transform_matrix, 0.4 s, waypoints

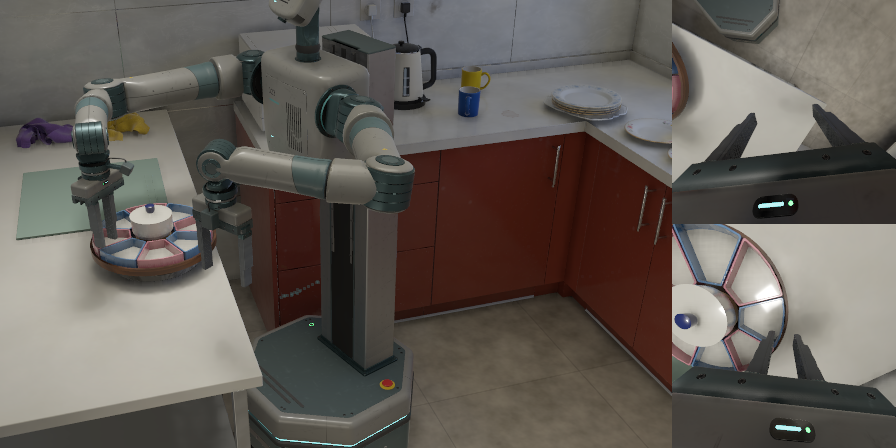R 662 5 137, 0 0 -100, 89 46 0, 34. L 544 373 180, 0 0 -100, -26 97 0, 104. Base. Camera 1264 1701 1104, -53 -70 -48, -79 61 0
right matrix: -0.458 0.889 0.000 0.662 0.889 0.458 0.001 0.005 0.001 0.000 -1.000 0.137; gripper: 0.034
left matrix: -0.966 -0.257 -0.001 0.544 -0.257 0.966 -0.001 0.373 0.001 0.000 -1.000 0.180; gripper: 0.104
base: 0.000 0.000 0.000

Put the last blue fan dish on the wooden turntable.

right matrix: -0.458 0.889 -0.009 0.707 0.889 0.458 -0.007 -0.048 -0.002 -0.011 -1.000 0.217; gripper: 0.097
left matrix: -0.966 -0.259 0.003 0.544 -0.259 0.966 0.001 0.373 -0.003 0.000 -1.000 0.180
